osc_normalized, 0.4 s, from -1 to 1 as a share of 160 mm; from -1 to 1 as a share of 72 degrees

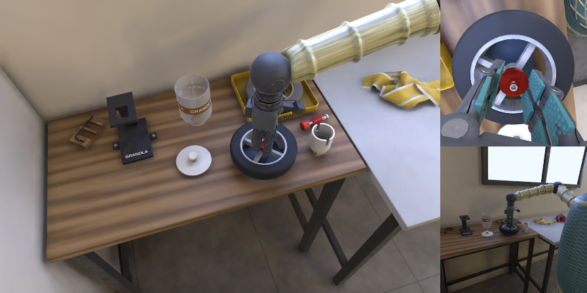R 654 -227 891, 0 1 -100, -45 89 1, 36. Camera 349 189 1612, 43 -37 -82, -71 -70 -6

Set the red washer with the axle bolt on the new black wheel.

[0.000, -0.003, 0.003, 0.000, 0.000, 0.000, 0.16]
